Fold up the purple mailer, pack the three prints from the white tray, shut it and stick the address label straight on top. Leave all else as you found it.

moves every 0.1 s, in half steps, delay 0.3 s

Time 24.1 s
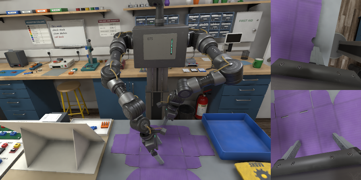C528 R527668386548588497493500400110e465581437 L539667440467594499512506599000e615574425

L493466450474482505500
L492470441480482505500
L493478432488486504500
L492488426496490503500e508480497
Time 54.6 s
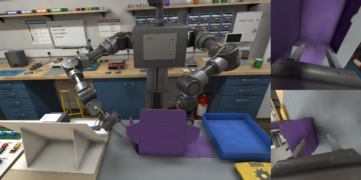C528 R485654407573565479435575506070e405578469 L556652399500600502509498600072e604557421

R563488490501500506500
R561490490502500512500
R557500490503500524500
R543506490505500536500
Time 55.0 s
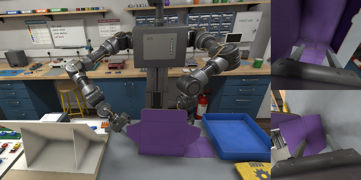C528 R497653406573564478435576506070e410580464 L556652399500600502509498600073e604557421

R525512493506500546500 L504522501
R511514494505500552500
R499514496504500548500e565454441
R492514497503500540500
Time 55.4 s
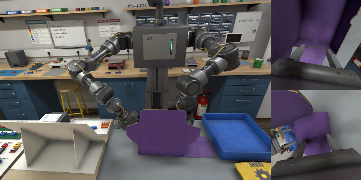C528 R506653405559578480421561508070e419576454 L555652399500600502509498600073e604557421

R489510495503500524500
R491508495502500512500
hold
R497504496
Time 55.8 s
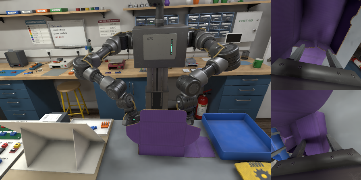C528 R506655405537591482408539508070e430569445 L555652399499600502509498600073e604557421

hold
hold
hold
R499514496502500514475
